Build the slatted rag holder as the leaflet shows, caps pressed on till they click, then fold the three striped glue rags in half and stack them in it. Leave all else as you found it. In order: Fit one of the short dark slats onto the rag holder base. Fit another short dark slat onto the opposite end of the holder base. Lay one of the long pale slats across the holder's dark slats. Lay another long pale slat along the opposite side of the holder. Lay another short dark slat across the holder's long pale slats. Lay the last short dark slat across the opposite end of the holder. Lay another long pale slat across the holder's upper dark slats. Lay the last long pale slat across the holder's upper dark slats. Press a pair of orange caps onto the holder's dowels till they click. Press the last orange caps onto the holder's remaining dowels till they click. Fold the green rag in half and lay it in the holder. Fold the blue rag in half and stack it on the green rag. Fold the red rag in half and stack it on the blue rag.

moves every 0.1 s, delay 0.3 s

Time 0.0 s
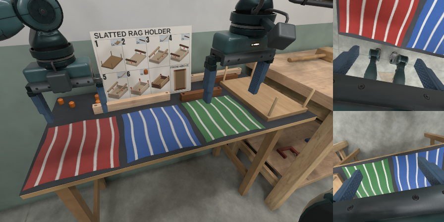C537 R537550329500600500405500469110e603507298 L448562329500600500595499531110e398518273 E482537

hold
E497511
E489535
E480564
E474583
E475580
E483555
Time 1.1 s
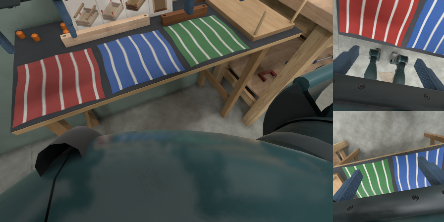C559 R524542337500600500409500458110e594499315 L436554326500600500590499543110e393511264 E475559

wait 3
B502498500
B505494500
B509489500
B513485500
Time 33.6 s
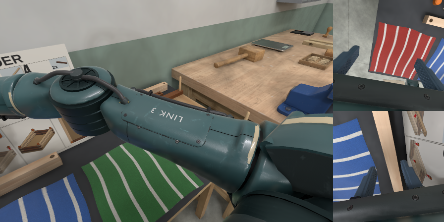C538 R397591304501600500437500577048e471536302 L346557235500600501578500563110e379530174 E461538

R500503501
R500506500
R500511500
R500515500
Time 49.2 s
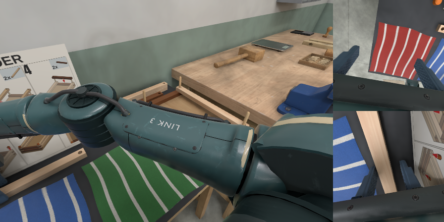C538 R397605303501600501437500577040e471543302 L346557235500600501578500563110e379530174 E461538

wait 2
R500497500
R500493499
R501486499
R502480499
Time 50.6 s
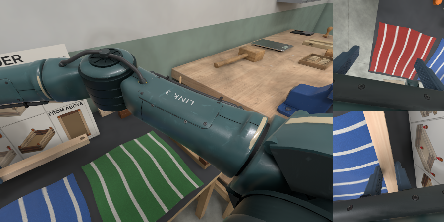C538 R405588303499600501440499580025e479531314 L346557235500600501578500563110e379530174 E461538

R542479513500512499500
R542484516500515499500
R539491518499516499500
R536496519499517499500
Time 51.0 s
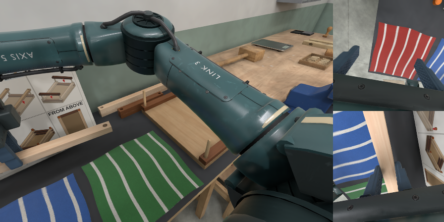C538 R422575306500600501450499586025e494521327 L346557235500600501578500563110e379530174 E461538

R534498519500517499500
R533499519500517499500
R534499519500517499500
R533499519500517499500
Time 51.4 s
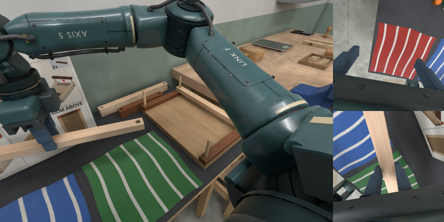C538 R440571314500600500472500596025e511518336 L346557235500600501578500563110e379530174 E461538

R532499519500517499500
R532500520500517500500
R531500521500517500500e535500503
R530499522500516499500e533500501
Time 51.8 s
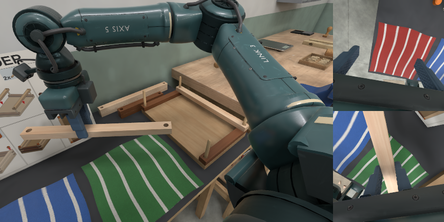C538 R455570322500600500498500600025e527517341 L346557235500600501578500563110e379530174 E461538

R529499523500516499500e531502500
R529500523500517499500
R528500524500517500500
R527500525500517500500
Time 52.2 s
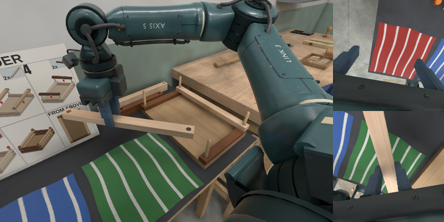C538 R469570331500600500524500597025e542518342 L346557235500600501578500563110e379530174 E461538

R526500526500517499500
R526500526500516499500
R526500526500516500500
R524500525501516500500
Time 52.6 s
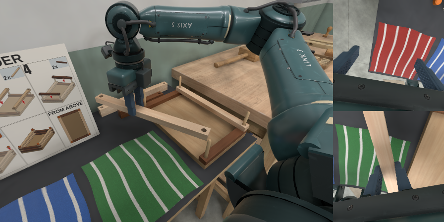C538 R482570342500600500549500587025e556521342 L346557235500600501578500563110e379530174 E461538

R521501522501514499500
R518504518500511499500
R513509513500508500500e510503497
R507514508500505500500
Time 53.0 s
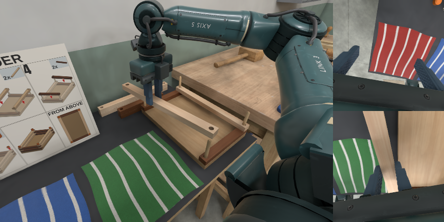C538 R492571352500600500567500574025e566524340 L346557235500600501578500563110e379530174 E461538

R503512504
R501508501500501500500
R500504500
hold
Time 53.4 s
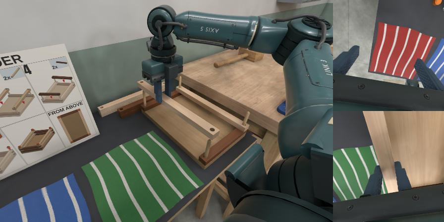C538 R499575359500600500578500563025e570526339 L346557235500600501578500563110e379530174 E461538

hold
hold
R500501499
R500503500
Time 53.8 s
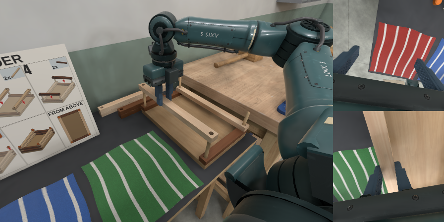C538 R499577359500600500579500562025e571527339 L346557235500600501578500563110e379530174 E461538

R500505500
R500506500
R500506500
R500506500
R500508500
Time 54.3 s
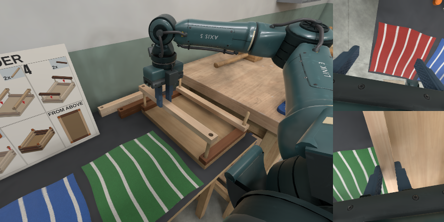C538 R499579359500600500579500562025e571527339 L346557235500600501578500563110e379530174 E461538

R500512500
R500516500
R500519500
R500520500
